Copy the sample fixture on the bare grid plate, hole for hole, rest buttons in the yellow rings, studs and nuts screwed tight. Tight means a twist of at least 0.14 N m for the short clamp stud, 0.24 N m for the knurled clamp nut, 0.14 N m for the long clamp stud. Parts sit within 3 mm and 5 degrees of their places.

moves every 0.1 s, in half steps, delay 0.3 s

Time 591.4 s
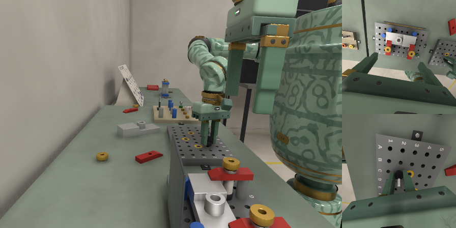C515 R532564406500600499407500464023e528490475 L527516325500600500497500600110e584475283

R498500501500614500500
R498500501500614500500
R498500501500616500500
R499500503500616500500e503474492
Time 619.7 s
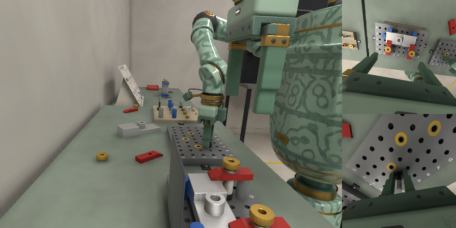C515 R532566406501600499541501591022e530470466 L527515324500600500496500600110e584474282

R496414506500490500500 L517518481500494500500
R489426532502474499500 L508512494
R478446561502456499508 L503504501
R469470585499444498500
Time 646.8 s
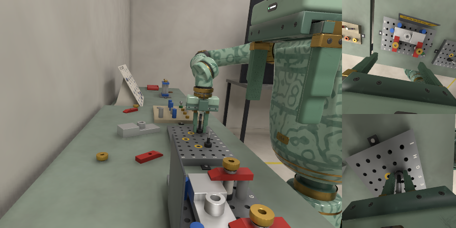C515 R529565436500600499599500487023e538503507 L534516317500600500490500599110e593477278

R502500499500614500500
R502500499500614500500
R502500499500614500500
R502500499500614500500
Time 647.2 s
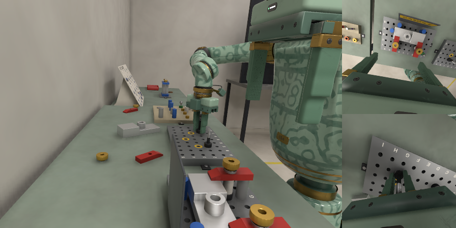C515 R529565435500600499558499418023e537499506 L534516317500600500490500599110e593477278

R502500499500616500500
R502500499500614500500
R502500499500614500500
R502500499500616500500
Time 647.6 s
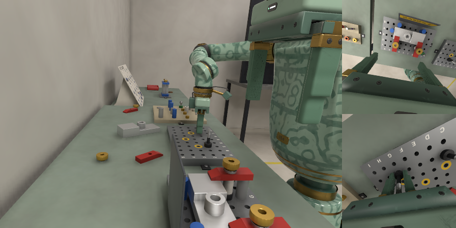C515 R529565436500600499478499402023e536495506 L534516317500600500490500599110e593477278

R502500499500616500500
R502500499500614500500
R502500499500614500500
R500500500500616500500
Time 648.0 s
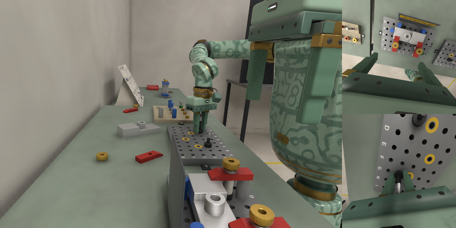C515 R529565436500600499413500451023e535491505 L534516317500600500490500599110e593477278

R500500500500616500500
R500500500500614500500
R500500500500614500500
R500500500500614500500
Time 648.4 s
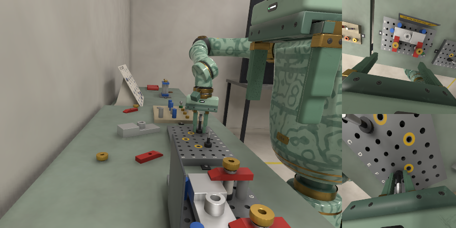C515 R529565436500600499405500531023e535488504 L534516317500600500490500599110e593477278

R500500500500616500500
R498500501500614500500
R498500501500614500500
R498500501500614500500
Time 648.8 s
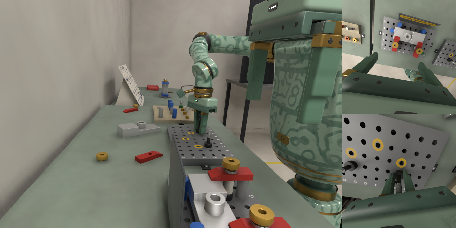C515 R529565435500600499459501591023e534484502 L534516316500600500490500599110e593477278

R499500503500616500500
R499500503500614500500
R499500503500590500510
R499500503500548500509
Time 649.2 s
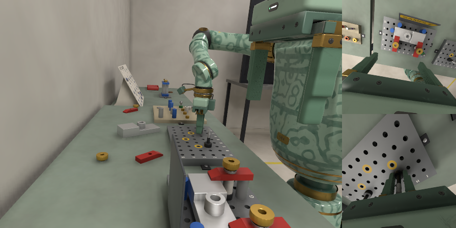C515 R529565435500600499539501592023e534480501 L534516316500600500490500599110e593477278

hold
hold
R500498500501474502500
R500498500500430500500
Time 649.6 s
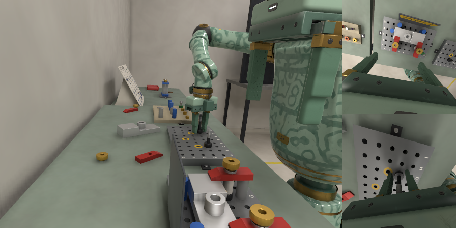C515 R529566435500600498585501552032e534476499 L534516317500600500490500599110e593477278

R502500499500396500500
R503500501500386500500
R502498499500386500500
R500500500500384500500
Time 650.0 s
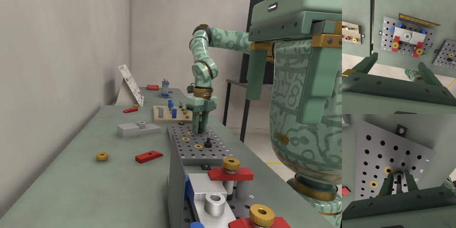C515 R529565435500600499572501569032e534477500 L534516316500600500490500599110e593477278

R500500500500386500500
R500500500500388500500
R503500501500386500500
R502500499500386500500
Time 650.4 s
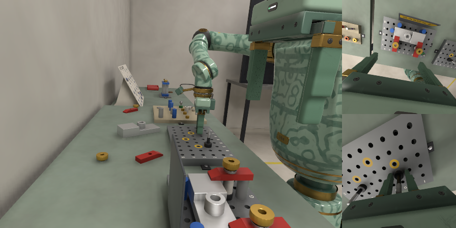C515 R529565435500600499497501600032e534482502 L534516316500600500490500599110e593477278

R502498499500384500500
R500500500501384502500
R500500500498386501500
R501500502500386500500
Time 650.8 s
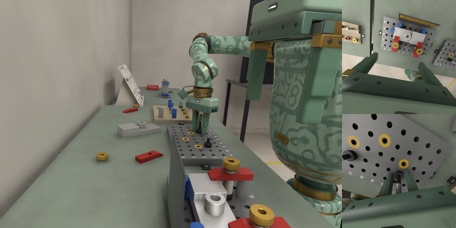C515 R529565435501600499425501566032e534486503 L534516317500600500490500599110e593477278

R500498500500384500500
R502500499500386500500
R502500499500386500500
R502500499498386501500
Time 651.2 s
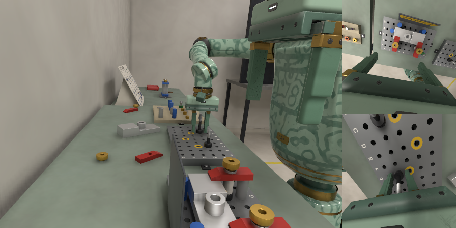C515 R529565436500600499401500488032e535489505 L534516317500600500490500599110e593477278

R500498500498384501500
R500498500499384503500
R500500500501386502500
R503500501500386500500
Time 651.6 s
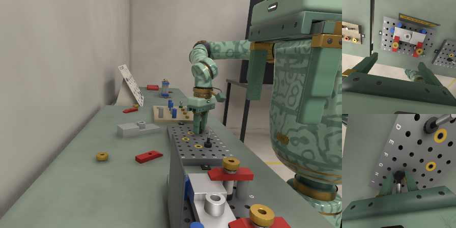C515 R529565435501600499442499419032e536493505 L534516316500600500490500599110e593477278

R502500499500386500500
R500500500500384500500
R500498500500386500500
R500498500498386501500
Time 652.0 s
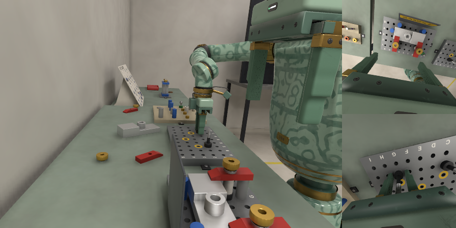C515 R529565435500600499521499402032e536497506 L534516316500600500490500599110e593477278

R502500499498386501500
R502500499500386500500
R502500499500410500500
R500500500500454500500
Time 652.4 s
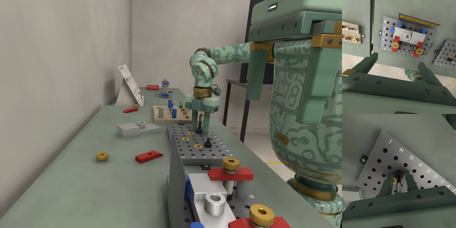C515 R529565435500600499587499450032e537501507 L534516316500600500490500599110e593477278

R501500502
hold
hold
R500498500500500500468
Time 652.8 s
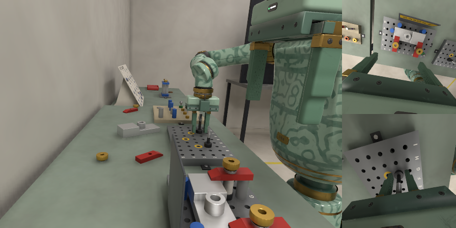C515 R529565435500600499600500509032e538504507 L534516316500600500490500599110e593477278

hold
hold
R502500499
hold
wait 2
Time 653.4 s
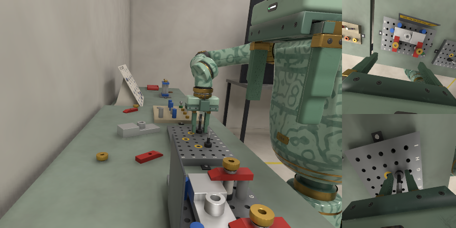C515 R529565435500600499600500510032e538504507 L534516317500600500490500599110e593477278

hold
R501500502500526500500
R501500502500570500500
R501500502500602500500
R501500502500614500500
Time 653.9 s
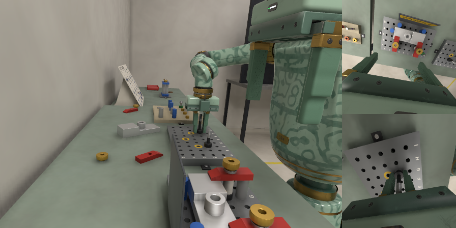C515 R529565435500600499600500510023e538504507 L534516317500600500490500599110e593477278

R503500501500616500500
R503500501500614500500
R503500501500614500500
R503500501500614500500
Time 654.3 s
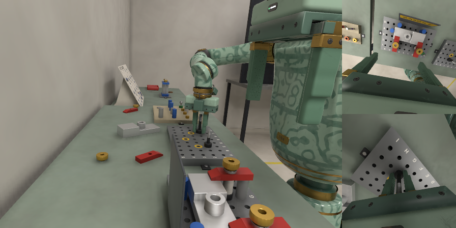C515 R529565435500600499586499448023e537501507 L534516316500600500490500599110e593477278

R503500501502614499500
R503500501502614499500
R504500500500614500500
R504500498500614500500
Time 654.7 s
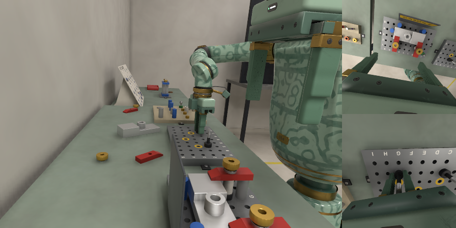C515 R529565435500600498519499402023e537497507 L534516317500600500490500599110e593477278

R504500498499616498500
R504500498499614498500
R502500499499616498500
R502500499499614498500
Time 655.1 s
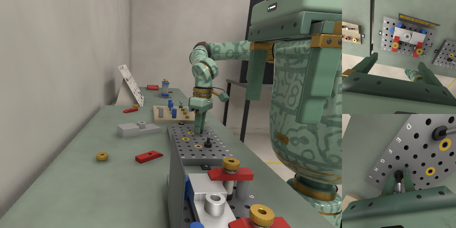C515 R529566436499600499441499420023e536494506 L534516317500600500490500599110e593477278

R501500497500614500500
R501500497500614500500
R501500497499614498500
R499500498500614500500
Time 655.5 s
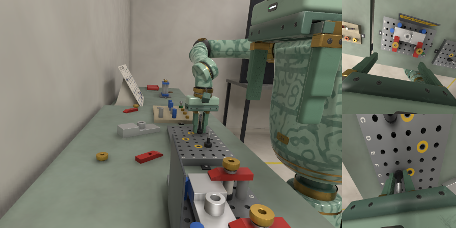C515 R529566436500600499400500490023e535490505 L534516317500600500490500599110e593477278

R499500498500616500500
R499500498498614501500
R497500499498614501500
R498500501500614500500
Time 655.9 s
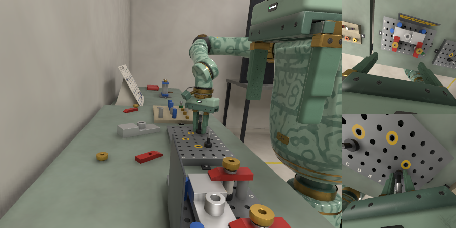C515 R530566436500600499426500567023e534486503 L534516317500600500490500599110e593477278

R498500501500614500500
R496500502500614500500
R496500502500614500500
R497500504501616502500
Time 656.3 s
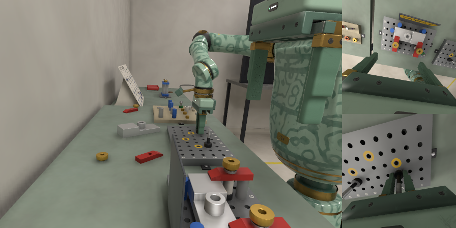C515 R530566435500600499499501600023e534482502 L534516316500600500490500599110e593477278

R497500504501592502510
R497500504501546502509
hold
hold
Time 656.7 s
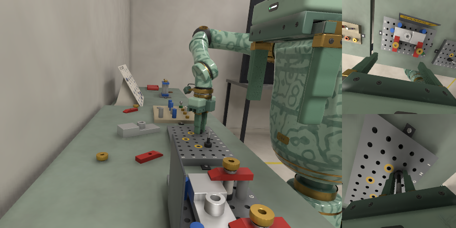C515 R530566435500600499573501568023e534478500 L534516316500600500490500599110e593477278

R502498499500474500500
R502498499500430500500
R500500500500398500500
R501500502500386500500
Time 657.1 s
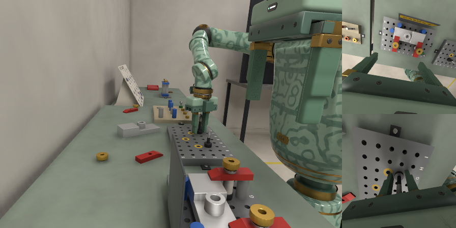C515 R529566436500600499586501551032e534477499 L534516317500600500490500599110e593477278

R500500500500384500500
R502500499500386500500
R500500500500386500500
R500498500500386500500
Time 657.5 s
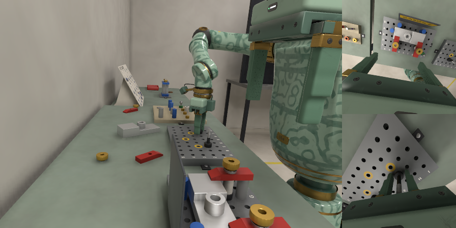C515 R529566436500600499538501592032e534480501 L534516317500600500490500599110e593477278

R500498500500386500500
R503500501500386500500
R502500499500386500500
R502500499500386500500
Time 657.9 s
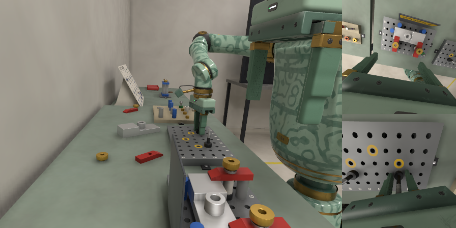C515 R529566435500600499458501591032e534484503 L534516317500600500490500599110e593477278

R500498500500386500500
R501500502500386500500
R500500500501386502500
R502500499498386501500
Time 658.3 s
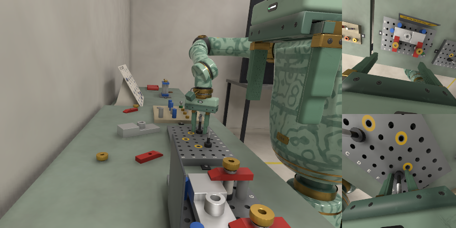C515 R529566435500600499405501530032e535488504 L534516317500600500490500599110e593477278

R502500499500386500500
R502500499500386500500
R500500500500386500500
R500498500498386501500
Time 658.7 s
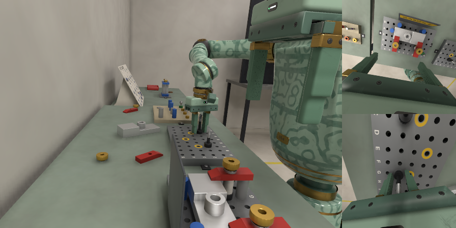C515 R529566435500600499414500450032e535492505 L534516316500600500490500599110e593477278

R501498502498412501500
R503500501501454502500
R502500499
R502500499500500500500
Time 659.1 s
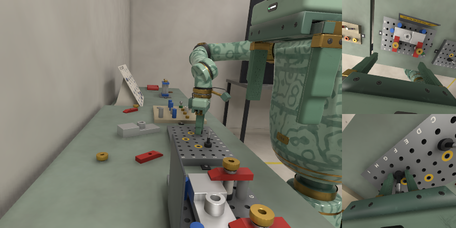C515 R529566435501600499478499402032e536495506 L534516316500600500490500599110e593477278

R500498500
hold
R500498500500500500468
R500500500
